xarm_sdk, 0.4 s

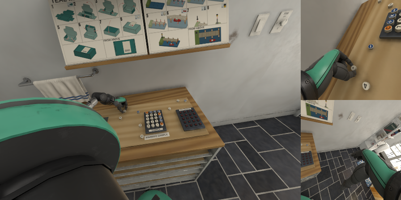R 481 -73 1281, 0 0 -100, 100 0 0, 96, tips 15 -12 123, 21 106 124, 4 106 125, -13 107 122, -28 104 102. L 342 581 776, 1 0 -100, -98 -20 -1, 8, tips 15 -29 125, 15 -61 126, 6 -44 74, -10 -40 66, -22 -39 59. Base. Head 43 34. Camera 128 60 1285, 51 56 -65, 67 -73 -10
right.set_servo_cartesian([481.3, -72.9, 1280.7, 179.9, 0.0, 90.0])
right.set_gripper_position(850)
right.move_thumb(14.9, -12.0, 123.1)
right.move_index(21.1, 105.6, 124.2)
right.move_middle(3.9, 106.3, 125.3)
right.move_ring(-12.6, 106.7, 121.6)
right.move_little(-28.1, 104.4, 102.2)
left.set_servo_cartesian([341.9, 580.9, 775.6, -179.6, 0.0, -78.7])
left.set_gripper_position(69)
left.move_thumb(14.8, -29.3, 125.2)
left.move_index(15.4, -60.7, 126.0)
left.move_middle(6.5, -43.5, 74.4)
left.move_ring(-10.2, -40.0, 66.1)
left.move_little(-21.7, -39.1, 59.4)
base.move(0.0, 0.0, 0.0)
head.move(43.0, 34.4)

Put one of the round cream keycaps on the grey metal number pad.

right.set_servo_cartesian([481.9, -72.5, 1280.6, 179.9, 0.0, 90.0])
left.set_servo_cartesian([343.6, 579.1, 788.2, -179.5, 0.0, -78.7])
left.set_gripper_position(0)
left.move_thumb(15.7, -41.4, 121.9)
left.move_index(17.5, -49.2, 122.6)
left.move_middle(6.5, -43.5, 71.4)
left.move_ring(-10.2, -40.0, 63.6)
left.move_little(-20.7, -39.1, 57.4)
base.move(-0.1, -0.2, 0.0)
